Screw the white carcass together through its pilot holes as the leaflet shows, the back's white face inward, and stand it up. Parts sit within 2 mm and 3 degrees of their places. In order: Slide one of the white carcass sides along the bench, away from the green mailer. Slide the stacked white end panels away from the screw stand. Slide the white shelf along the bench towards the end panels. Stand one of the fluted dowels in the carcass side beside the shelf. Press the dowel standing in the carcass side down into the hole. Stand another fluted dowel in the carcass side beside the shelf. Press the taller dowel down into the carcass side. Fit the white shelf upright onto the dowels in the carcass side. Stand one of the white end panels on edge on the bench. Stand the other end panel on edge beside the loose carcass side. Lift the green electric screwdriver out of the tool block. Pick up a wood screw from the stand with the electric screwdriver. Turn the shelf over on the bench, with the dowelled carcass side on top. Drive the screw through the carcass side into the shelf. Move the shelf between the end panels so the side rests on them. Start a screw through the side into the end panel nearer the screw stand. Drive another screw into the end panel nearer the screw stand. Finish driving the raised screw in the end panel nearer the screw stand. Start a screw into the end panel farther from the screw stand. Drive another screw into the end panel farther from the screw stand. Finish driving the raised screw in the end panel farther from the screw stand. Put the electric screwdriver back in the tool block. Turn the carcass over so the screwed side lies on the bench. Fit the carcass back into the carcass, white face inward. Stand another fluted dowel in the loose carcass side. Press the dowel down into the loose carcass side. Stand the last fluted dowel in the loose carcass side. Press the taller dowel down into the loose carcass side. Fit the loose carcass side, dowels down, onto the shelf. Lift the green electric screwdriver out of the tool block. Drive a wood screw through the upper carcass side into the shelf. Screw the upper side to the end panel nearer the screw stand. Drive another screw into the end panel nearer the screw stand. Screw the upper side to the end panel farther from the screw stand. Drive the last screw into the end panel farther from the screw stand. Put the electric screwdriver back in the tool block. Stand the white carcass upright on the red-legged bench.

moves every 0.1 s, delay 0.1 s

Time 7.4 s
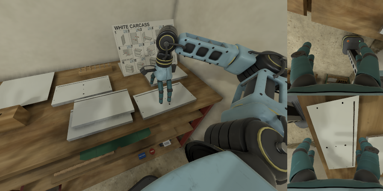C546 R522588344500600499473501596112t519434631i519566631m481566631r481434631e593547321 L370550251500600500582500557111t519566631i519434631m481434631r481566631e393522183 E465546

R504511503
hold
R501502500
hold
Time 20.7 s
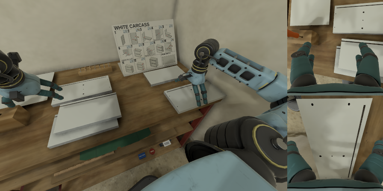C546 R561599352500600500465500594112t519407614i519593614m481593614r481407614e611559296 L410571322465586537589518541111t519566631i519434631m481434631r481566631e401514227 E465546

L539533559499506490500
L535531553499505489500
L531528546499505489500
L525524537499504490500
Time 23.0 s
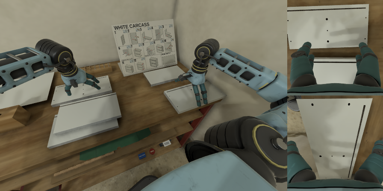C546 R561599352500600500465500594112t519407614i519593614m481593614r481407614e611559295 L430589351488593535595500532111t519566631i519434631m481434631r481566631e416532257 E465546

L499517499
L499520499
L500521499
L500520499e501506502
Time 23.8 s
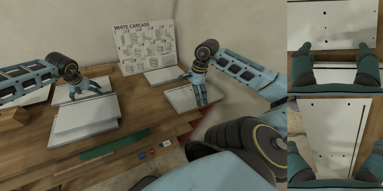C546 R561599352500600500465500594112t519407614i519593614m481593614r481407614e611559295 L429599351488593535595500532111t519566631i519434631m481434631r481566631e416536258 E465546

L501500479500499500500
L501499473
L501500472
L501500474500499500500
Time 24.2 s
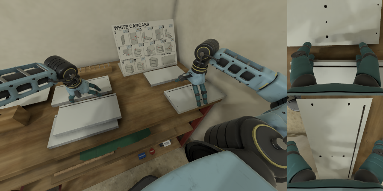C546 R561599352500600500465500594112t519407614i519593614m481593614r481407614e611559295 L430600347488593536595500532111t519566631i519434631m481434631r481566631e413533255 E465546

L500500479
L500500484
L500502491
L499505496
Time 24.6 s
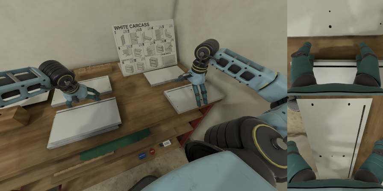C546 R561599352500600500465500594112t519407614i519593614m481593614r481407614e611559295 L430600340487592536594500533111t519566631i519434631m481434631r481566631e409530251 E465546

L498508501
L498510502
L499508498
L500504492
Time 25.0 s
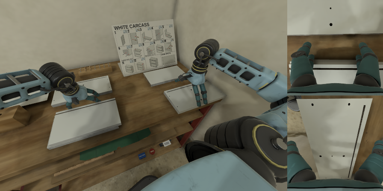C546 R561599352500600500465500594112t519407614i519593614m481593614r481407614e611559296 L430602340487593535594500533111t519566631i519434631m481434631r481566631e409531252 E465546

L500501486500499500500r500499500
L500500482
L500500479500498500500
L500500478r500499501
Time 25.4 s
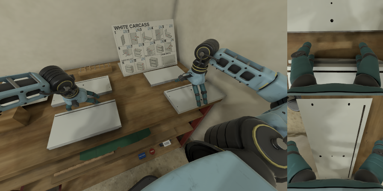C546 R561599352500600500465500594112t519407614i519593614m481593614r481407614e611559295 L430603337487593535594500534111t519566631i519434631m481434631r481566631e407531250 E465546

L500500479
L500499481
L500497486
L500494491500500500500m500499500
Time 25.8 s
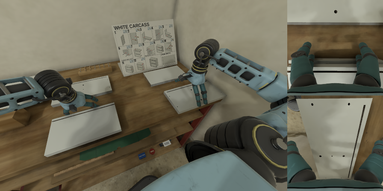C546 R561599352500600500465500594112t519407614i519593614m481593614r481407614e611559295 L430603331486593535593500535111t519566631i519434631m481434631r481567631e405529246 E465546

L500491495
L501490495r500499500
L501492491
L501495486r500501499
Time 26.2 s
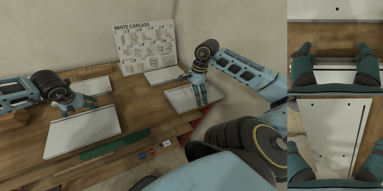C546 R561599352500600500465500594112t519407614i519593614m481593614r481407614e611559295 L430601329486593535593500535111t519566631i519434631m481433631r481565632e404527245 E465546

L501498480m500501500e496492489
L502499476
L502499475
L502499477
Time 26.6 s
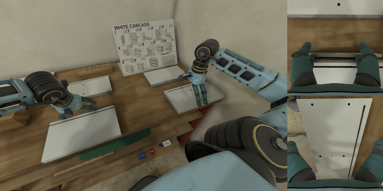C546 R561599352500600500465500594112t519407614i519593614m481593614r481407614e611559295 L430600325486593535593500536111t519566631i519434631m481434631r481566631e402525241 E465546

L501500481
L500500485
hold
hold
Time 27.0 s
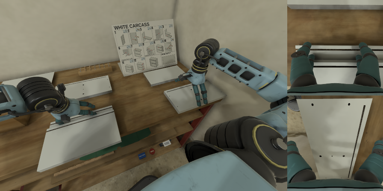C546 R561599352500600500465500594112t519407614i519593614m481593614r481407614e611559296 L431600319486592536593500536111t519566631i519434631m481435631r481566631e400523238 E465546

L500499497
Lr500499501
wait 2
R502495505500500499500t500512508i500488508m500488508r500512508 L500496499
R503490512499500497500t500505505i500491508m500492507r500509508 L499492501
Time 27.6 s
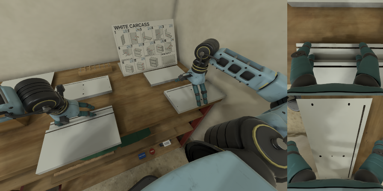C546 R561599352500600500465500594112t519407614i519593614m481593614r481407614e611559296 L431600318486593535593500536111t519566631i519434631m481435631r481567631e400523237 E465546

R501486523499501496500t500503502i500496503m500497502r500504503 L499487502
R495484533499501495500t500502500i500497501m500497501r500503501 L498483503500500499500
R483486542t500506502i500500499m500499499r500500498 L498482502
R471490548500500497500t500503501i500498501m500497501r500502500 L499482501
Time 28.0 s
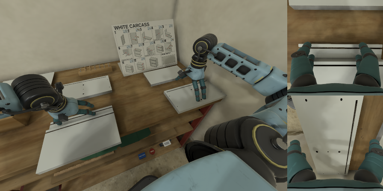C546 R562596358503600499465502594112t519413619i519586620m481586619r481414620e608557302 L430597318487593535593500536111t519566631i519434631m481434631r481566631e400522237 E465546

R459494551t500502501i500498502m500497502r500502502 L499484500
R452497552501500500500t500514507i500477511m500477511r500523511 L500487499
R451499552t500502501i500497501m500497501r500503501e450482545
R453499550502500502500t500509504i500487505m500486506r500514506e449485540
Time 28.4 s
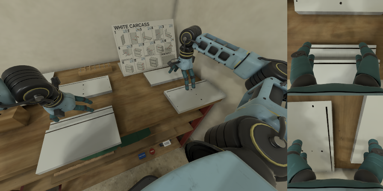C546 R552594374505600497465504594112t519420622i519581623m481580623r481420623e597551317 L430591319487593535593500536111t519566631i519434631m481434631r481566631e400521235 E465546

R459498546503499503500t500494497i500508495m500508495r500492495e451487534
R465497541503499503500e455489526
R471497535503499503500
R478497529502500503500
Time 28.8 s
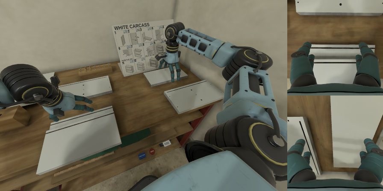C546 R539594389503600498465503594112t519421623i519577624m481577624r481423624e582547328 L431591319487593535593500536111t519566631i519434631m481434631r481566631e400521235 E465546

R483497522502500502500i500501499
R488498515m500501500
R493498508
hold
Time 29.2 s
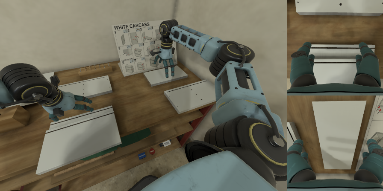C546 R533593397501600499465501594112t519419622i519581622m481580621r481420622e572545333 L431591319487593535593500536111t519566631i519434631m481434631r481566631e401520235 E465546

hold
hold
L499499499
hold
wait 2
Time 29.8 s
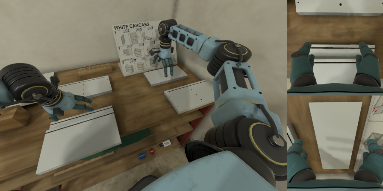C546 R532593398501600500465500594112t519419622i519581621m481581622r481420622e571545333 L430591319487593535593499536111t519566631i519434631m481434631r481566631e400520235 E465546

hold
R499498498
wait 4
R500505499t500502501i500496503m500496503r500504503
R500511499500500501500t500512506i500479509m500479509r500521509
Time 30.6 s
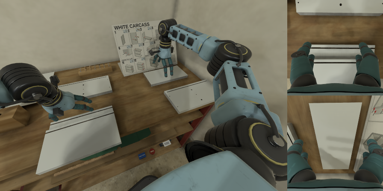C546 R532593398501600500465500594112t519419622i519581621m481581622r481420622e571545333 L430591319487593535593499536111t519566631i519434631m481434631r481566631e400520235 E465546

R500518499t500505503i500492505m500491505r500508505
R500522499t500516507i500475509m500475509r500525509
R500523499t500496498i500509496m500509496r500491496
R500521499
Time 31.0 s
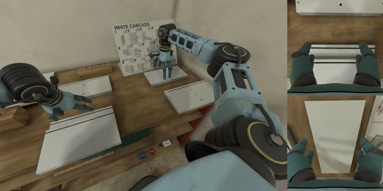C546 R532598399500600500465500594112t519431628i519564630m481564630r481437630e572547333 L430591319487593535593499536111t519566631i519434631m481434631r481566631e400520235 E465546

R500519499501500500500
R500516499t500496498
R500513499
R500509498
